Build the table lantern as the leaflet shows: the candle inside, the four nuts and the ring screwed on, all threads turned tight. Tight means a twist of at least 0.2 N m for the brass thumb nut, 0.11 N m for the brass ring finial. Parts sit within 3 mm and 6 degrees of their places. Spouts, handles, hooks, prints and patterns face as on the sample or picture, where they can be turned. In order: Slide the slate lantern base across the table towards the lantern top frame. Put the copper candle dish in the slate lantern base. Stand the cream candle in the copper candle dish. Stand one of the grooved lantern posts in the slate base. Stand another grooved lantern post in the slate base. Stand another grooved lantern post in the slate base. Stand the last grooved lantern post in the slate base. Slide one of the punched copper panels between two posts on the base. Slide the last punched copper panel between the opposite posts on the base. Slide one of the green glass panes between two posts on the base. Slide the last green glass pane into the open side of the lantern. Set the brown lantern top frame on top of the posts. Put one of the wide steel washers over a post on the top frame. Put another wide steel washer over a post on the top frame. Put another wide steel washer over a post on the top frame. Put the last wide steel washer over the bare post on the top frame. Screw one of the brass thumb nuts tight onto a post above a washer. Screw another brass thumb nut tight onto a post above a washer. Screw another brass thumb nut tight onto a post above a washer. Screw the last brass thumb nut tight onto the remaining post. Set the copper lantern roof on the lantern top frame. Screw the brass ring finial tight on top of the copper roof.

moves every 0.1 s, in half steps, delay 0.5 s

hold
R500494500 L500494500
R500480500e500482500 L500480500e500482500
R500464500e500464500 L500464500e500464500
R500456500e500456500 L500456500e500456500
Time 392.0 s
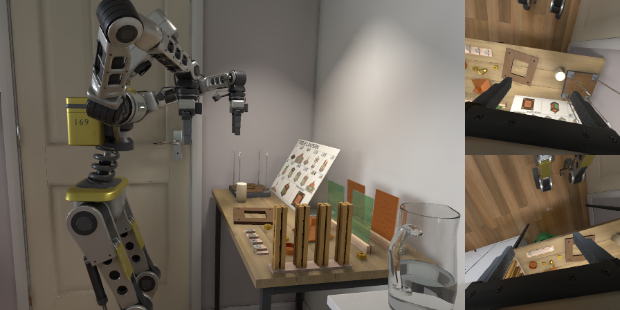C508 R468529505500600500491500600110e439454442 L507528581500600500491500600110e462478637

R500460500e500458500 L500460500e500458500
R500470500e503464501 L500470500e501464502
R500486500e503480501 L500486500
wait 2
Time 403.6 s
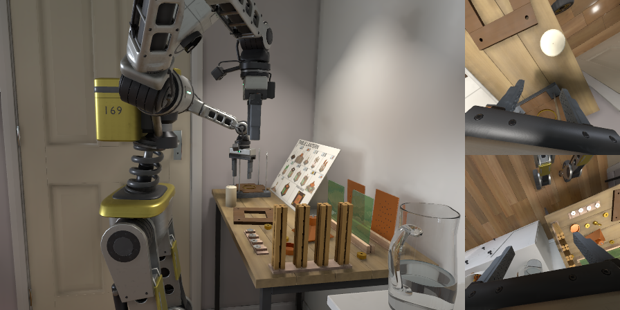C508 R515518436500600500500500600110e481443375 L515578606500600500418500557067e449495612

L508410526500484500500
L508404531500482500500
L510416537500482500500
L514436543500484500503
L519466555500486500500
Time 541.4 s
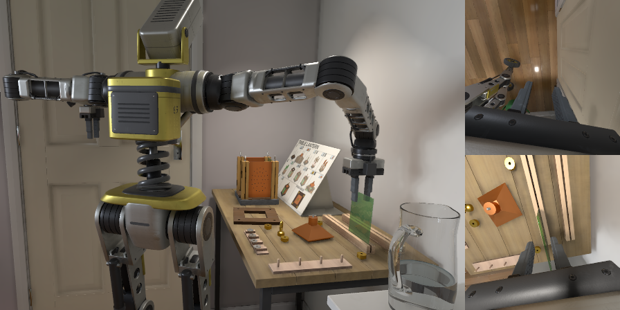C508 R603572494500600500598500519031e563484443 L357536593500600500513500599039e324488530

R498500501500500500469
hold
hold
hold
hold
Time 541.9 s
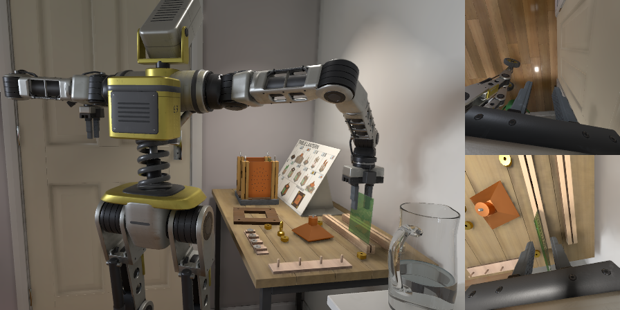C508 R603577494500600500598500518031e565485445 L357536593500600500513500599039e324487530

hold
R500490500
R500478500
R500464500
R499452498
R494442506
R489438517
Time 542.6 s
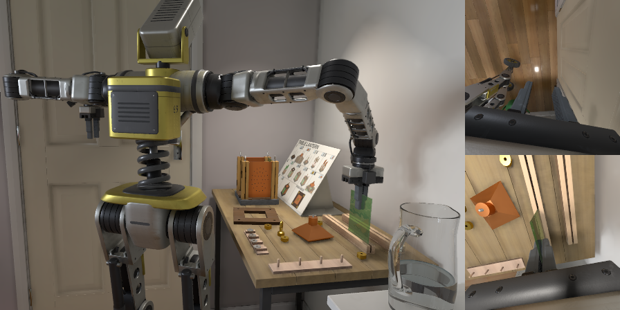C508 R603577494500600500598500518003e564485445 L357536593500600500513500599039e324488529

R473446539e498500497
R457460559500502500500e507506507
R447466573e517502522
R442468579e524506530
R441468582e527514535
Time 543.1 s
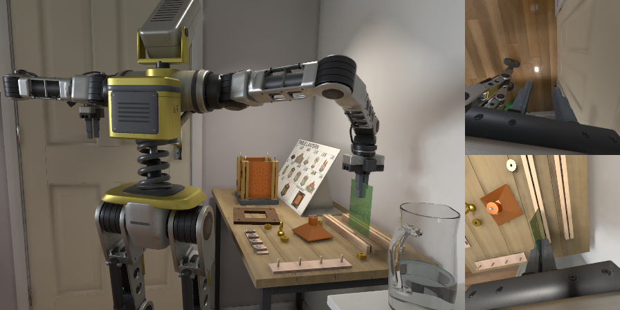C508 R602564495500600500598500519003e561482442 L357536593500600500513500599039e324488529

R441466582
R440468580500502500500
R441468582
R443468580
R443468580
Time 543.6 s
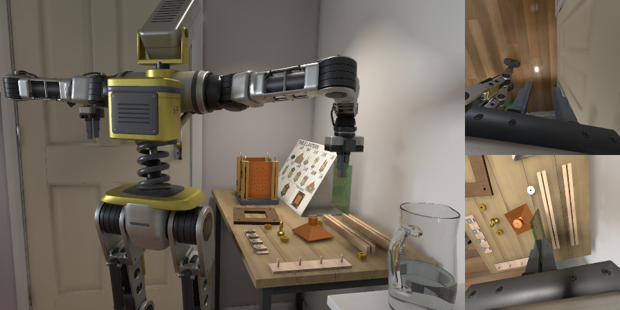C508 R589553513500600500598500518003e566484448 L357536593500600500513500599039e324488530

R441466582501502502500
R441466582
R441468582
R440468580
R442466579
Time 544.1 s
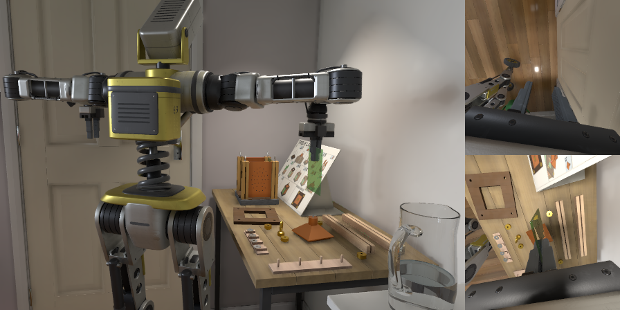C508 R572544535500600500599500517003e575488466 L357536593500600500513500599039e324488530

R443466580500502500500e496496603
R443468580e485490605
R441468582
R440470580
R440472580e463482593
